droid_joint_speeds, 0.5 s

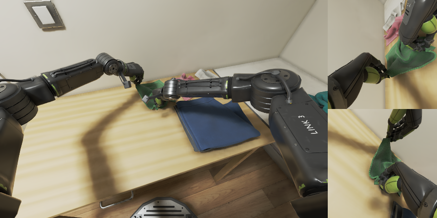R joints 89 12 -112 78 56 -42 63, 584 31 820, 3 2 -100, 91 42 4, 0, tips 19 47 121, 20 61 126, 5 53 124, -12 51 122, -27 53 109. L joints 84 33 -91 71 78 -36 -15, 679 142 902, 34 11 -93, -60 79 -13, 0, tips 16 -40 125, 22 -54 126, 3 -48 126, -13 -47 122, -28 -49 109. Torso joints 379. Base. Head 0 49. Camera 102 1 1345, 66 0 -75, 0 -100 0

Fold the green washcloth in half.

[0.28, 0.07, 0.08, 0.20, 0.28, -0.19, -0.10, 1.00, 0.000, 0.000, 0.000, 0.000, -0.003, -0.001, 0.000, 0.000, 0.000, 0.000, -0.002, 0.000, 0.000, -0.002, 0.000, 0.12, 0.21, 0.03, 0.28, -0.05, -0.17, 0.29, 1.00, 0.000, 0.000, 0.000, 0.000, 0.000, 0.000, 0.000, 0.000, 0.000, 0.000, 0.000, 0.000, 0.000, 0.000, 0.000, -0.002, 0.000, 0.000, 0.000, 0.00, 0.00]
